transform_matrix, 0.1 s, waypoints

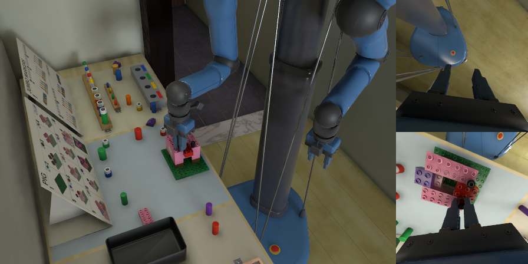R 292 -198 106, 0 0 -100, 1 100 0, 14. L 74 217 108, -19 1 -98, 9 100 -1, 46. Base. Camera 1059 439 1056, -60 -44 -67, -59 81 0
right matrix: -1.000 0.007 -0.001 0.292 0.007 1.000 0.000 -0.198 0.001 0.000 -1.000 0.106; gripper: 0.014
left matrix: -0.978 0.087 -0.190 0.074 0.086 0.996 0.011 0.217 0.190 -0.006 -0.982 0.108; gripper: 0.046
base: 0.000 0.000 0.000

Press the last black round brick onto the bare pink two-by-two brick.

right matrix: -1.000 0.016 -0.005 0.292 0.016 1.000 0.006 -0.198 0.005 0.006 -1.000 0.112; gripper: 0.000
left matrix: -0.978 0.087 -0.189 0.074 0.086 0.996 0.011 0.217 0.190 -0.006 -0.982 0.108
